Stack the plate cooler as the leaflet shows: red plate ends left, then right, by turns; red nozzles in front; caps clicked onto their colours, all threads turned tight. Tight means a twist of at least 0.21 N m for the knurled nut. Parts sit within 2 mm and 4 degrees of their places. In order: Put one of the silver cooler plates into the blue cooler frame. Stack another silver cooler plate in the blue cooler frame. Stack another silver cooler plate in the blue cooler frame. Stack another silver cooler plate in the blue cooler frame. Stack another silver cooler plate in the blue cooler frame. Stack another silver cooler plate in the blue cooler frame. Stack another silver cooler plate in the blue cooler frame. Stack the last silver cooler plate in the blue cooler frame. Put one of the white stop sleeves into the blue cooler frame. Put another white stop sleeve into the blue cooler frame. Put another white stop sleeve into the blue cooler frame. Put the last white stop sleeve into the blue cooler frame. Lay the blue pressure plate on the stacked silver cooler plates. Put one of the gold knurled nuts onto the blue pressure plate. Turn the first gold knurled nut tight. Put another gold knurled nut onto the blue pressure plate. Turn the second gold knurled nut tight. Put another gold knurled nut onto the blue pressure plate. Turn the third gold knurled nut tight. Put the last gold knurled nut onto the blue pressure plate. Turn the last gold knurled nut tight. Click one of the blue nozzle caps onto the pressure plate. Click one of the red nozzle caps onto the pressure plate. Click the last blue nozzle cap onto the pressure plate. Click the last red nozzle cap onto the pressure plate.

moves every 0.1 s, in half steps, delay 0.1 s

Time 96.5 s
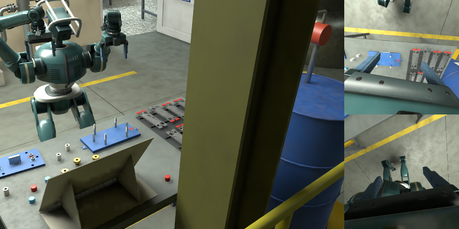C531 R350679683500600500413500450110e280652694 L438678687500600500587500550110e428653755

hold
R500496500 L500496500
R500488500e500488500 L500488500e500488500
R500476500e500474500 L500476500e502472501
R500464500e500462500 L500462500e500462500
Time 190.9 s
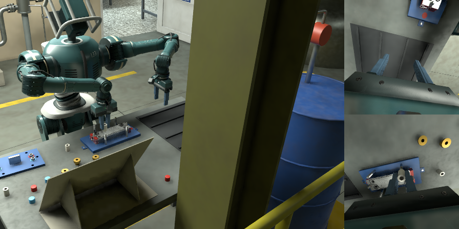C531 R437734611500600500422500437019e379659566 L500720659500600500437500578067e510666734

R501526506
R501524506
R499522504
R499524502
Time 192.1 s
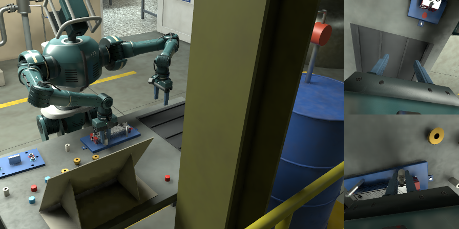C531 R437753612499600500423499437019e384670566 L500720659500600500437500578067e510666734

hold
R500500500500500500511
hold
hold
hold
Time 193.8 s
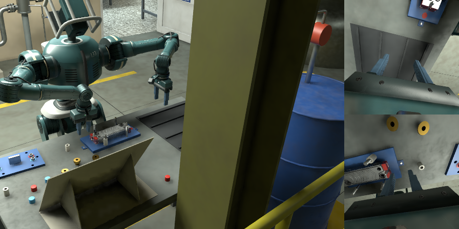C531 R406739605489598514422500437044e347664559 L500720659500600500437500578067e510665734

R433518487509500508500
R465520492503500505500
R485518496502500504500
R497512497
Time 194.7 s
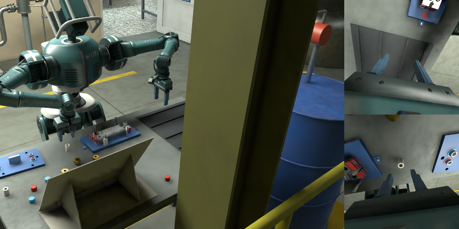C531 R394744602484597520422500437048e338668559 L500720659500600500437500578067e510665734

hold
R501506498500500500488
R501512498
R501518498
R500524497
R500526497
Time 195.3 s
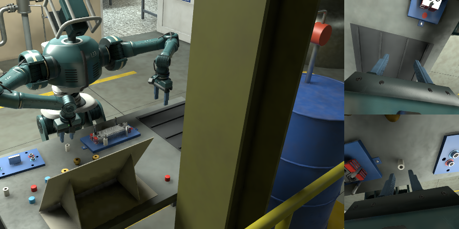C531 R394748602484597520422500437036e339670559 L500720659500600500437500578067e510665734

R500526497
R501530498
R501534498
R500528500
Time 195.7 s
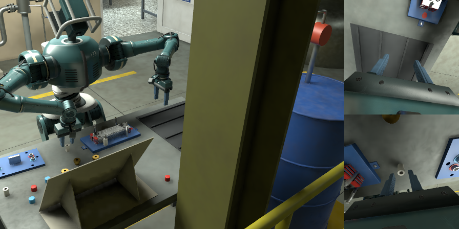C531 R394754602484597520422500437036e340674558 L500720659500600500437500578067e510665734

R500520500
R500512500
hold
hold
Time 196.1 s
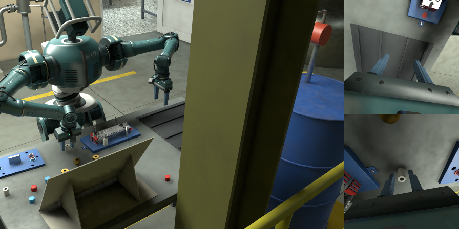C531 R394758602484597520422500437036e341675558 L500720659500600500437500578067e510665734

hold
R500498500500500500479
hold
hold
hold
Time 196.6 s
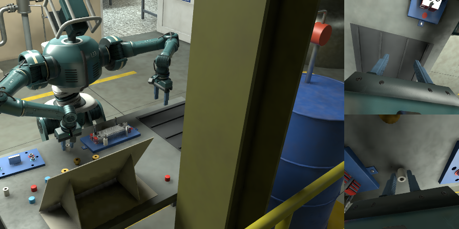C531 R394757602484597520422500437020e341675558 L500720659500600500437500578067e510665734

hold
hold
R500492500
R500478500e497480500
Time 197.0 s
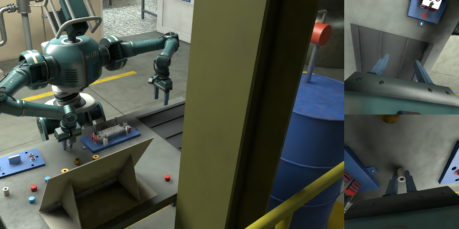C531 R394756602484597520422500437019e340675558 L500720659500600500437500578067e510665734

R503458503
R508438509
R519434524
R536448542
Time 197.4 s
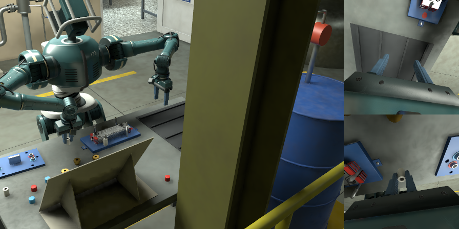C531 R397743605484597520422500437019e341668559 L500720659500600500437500578067e510665734

R553456564
R569458583e618474511
R577458589e623468520
R574460586
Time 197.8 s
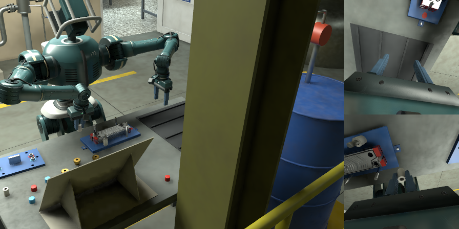C531 R412734623483597520422499437019e365662561 L500720659500600500437500578067e510665734

R561468571501500498500
R542482550
R526498529
R511508512
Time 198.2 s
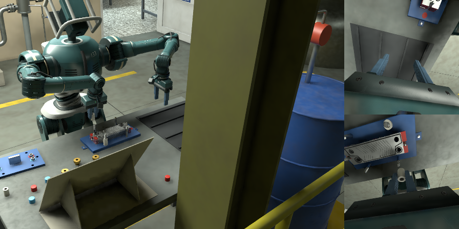C531 R420731633483597520422500437019e380660566 L500720659500600500437500578067e510665734

R503510503
R500508500
hold
hold
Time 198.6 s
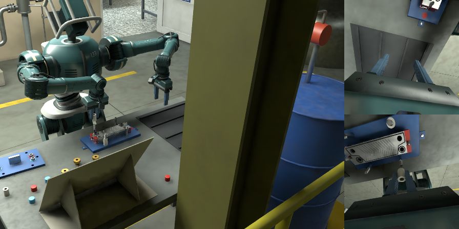C531 R420733633484597520422500437019e381661566 L500720659500600500437500578067e510665734

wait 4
R500506497
R500512497
R498518499
R498522499
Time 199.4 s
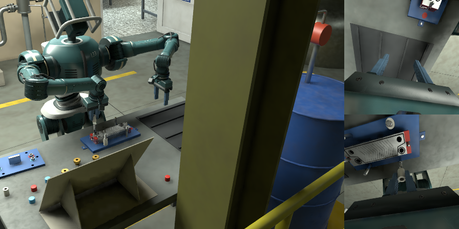C531 R420736633484597520422500437019e381663566 L500720659500600500437500578067e510665734

R500522500498500499500
R500520500
R500524500
R501532498
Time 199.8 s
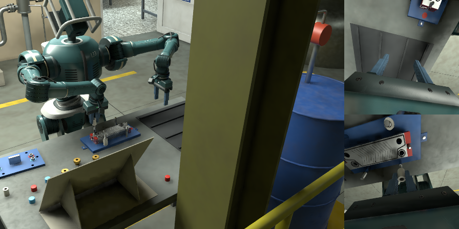C531 R420740633484597520422500437019e382665566 L500720659500600500437500578067e510665734

R501540498e509516502
R498546499
R500544500
R500540500
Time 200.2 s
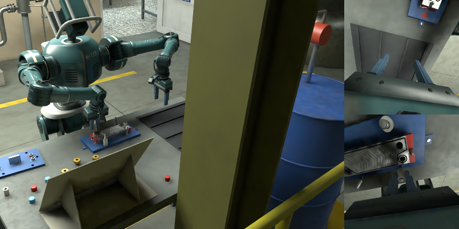C531 R420749633484597520422500437019e384670566 L500720659500600500437500578067e510665734

R500528500
R500514500
hold
hold
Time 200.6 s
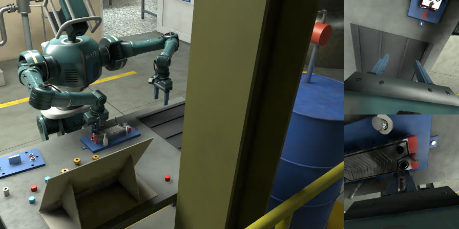C531 R420753633484597520422500437019e384672567 L500720659500600500437500578067e510665734

R500500500500500500511 L506504487500494503480
R500498500 L514510470497484503500
R500484500 L526518443496470505500
R500466500 L536524418493456505500
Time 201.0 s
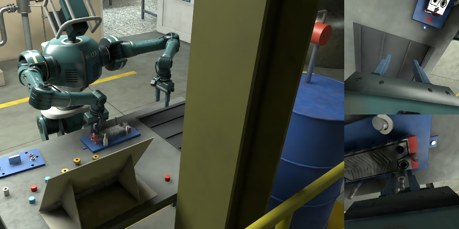C531 R420752633484597520422500437030e384672567 L503722652498600498428499570049e511665728

R500438497 L546530396491442505500
R497418495 L554534384489436504500
R488420477498500499500 L556536378487434503500e507502400
R476436457497500497500 L557536376486432501500e500504399
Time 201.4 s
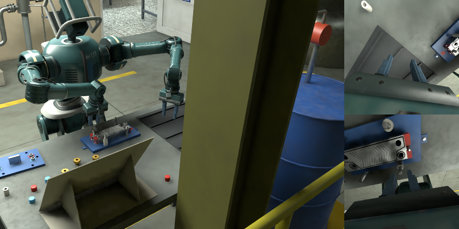C531 R418735629485597519422500437030e378663565 L516730625496599488403499524047e514665708

R460458429495500496500e412468478 L558536375484432500500e493512398
R448474406491500495500 L559536378486434499500
R441478392489500494500 L554532387487438497500
R436480383489500494500 L548530400488444496500
